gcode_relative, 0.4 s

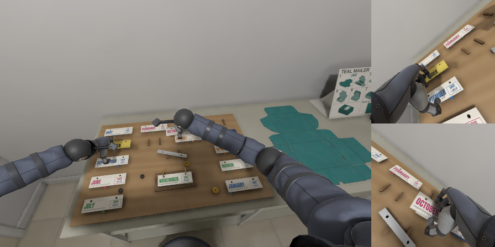R 605 -40 977, 1 0 -100, 100 0 1, 26, tips 16 19 107, 16 75 107, 6 44 69, -10 41 62, -22 39 56. L 542 283 943, 0 0 -100, -100 1 0, 37, tips 15 -11 113, 15 -83 114, 6 -43 74, -10 -40 66, -22 -39 59. Base. Camera 129 -10 1550, 67 -9 -73, -13 -99 0

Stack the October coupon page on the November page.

T1 G91 G1 X-85.1 Y29.9 Z-3.2 A0.0 B0.0 C0.0 S23.7
T2 G91 G1 X0.0 Y0.0 Z0.0 A0.0 B0.0 C0.0 S36.9
